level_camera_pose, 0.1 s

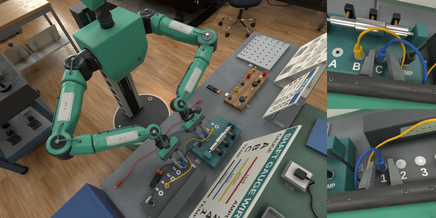R -9 834 253, 60 59 -54, -68 2 -73, 26. L 114 833 385, 59 58 -56, -69 1 -72, 26. Base. Camera 1726, -10 82 56, 99 11 0
R498709313560559446432502427026 L529708346559558444431501428026 B500500500

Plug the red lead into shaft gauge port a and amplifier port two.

R495705316559560446432502427026 L526705349559558444431501428026
